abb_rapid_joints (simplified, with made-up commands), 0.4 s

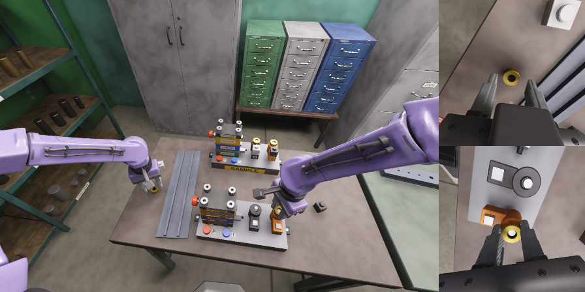R joints 151 3 17 130 -19 -30 113, 375 -161 112, 0 0 -100, 92 39 0, 29. L joints 121 49 30 107 -62 -60 85, 467 293 41, 0 0 -100, 43 -90 0, 46. Torso joints 796. Base. Camera 129 6 670, 67 5 -74, 8 -100 0
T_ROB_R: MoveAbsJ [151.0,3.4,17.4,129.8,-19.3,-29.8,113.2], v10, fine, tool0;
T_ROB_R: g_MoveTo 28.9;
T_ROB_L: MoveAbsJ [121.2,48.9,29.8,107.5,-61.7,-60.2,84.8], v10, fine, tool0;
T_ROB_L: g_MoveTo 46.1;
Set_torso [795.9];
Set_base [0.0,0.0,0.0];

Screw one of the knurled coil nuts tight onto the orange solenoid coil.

T_ROB_R: MoveAbsJ [152.8,-2.0,15.7,129.8,-6.9,-28.2,130.9], v60, fine, tool0;
T_ROB_R: g_MoveTo 0.0;
T_ROB_L: MoveAbsJ [121.4,49.1,29.8,107.6,-61.6,-60.3,84.8], v10, fine, tool0;
